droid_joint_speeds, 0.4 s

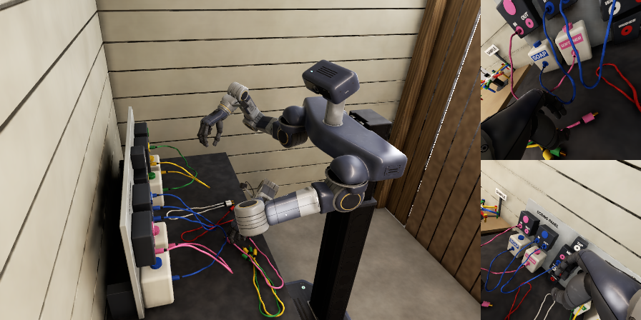R joints 71 83 -43 116 90 -87 28, 427 -229 385, 16 23 -96, 94 28 22, 24, tips 15 27 124, 24 66 126, 6 66 125, -10 40 66, -21 39 60. L joints -3 79 -114 107 45 -101 149, 364 -16 61, 9 -9 -99, -87 -49 -4, 25, tips 15 -27 124, 24 -67 125, 6 -67 125, -10 -40 66, -21 -39 60. Torso joints 600. Base. Camera 620 962 1014, -22 -83 -51, -97 25 2

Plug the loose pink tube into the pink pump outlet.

[0.00, 0.00, 0.00, 0.00, 0.00, 0.00, 0.00, 0.75, 0.000, 0.000, 0.000, 0.000, 0.000, 0.000, 0.000, 0.000, 0.000, 0.000, 0.000, 0.000, 0.000, 0.000, 0.000, -0.04, -0.04, -0.01, -0.08, -0.04, 0.04, -0.01, 0.84, 0.002, -0.023, -0.005, -0.002, 0.010, -0.002, 0.000, 0.010, -0.002, 0.000, 0.000, -0.005, -0.001, -0.002, -0.005, 0.000, 0.000, 0.000, 0.000]
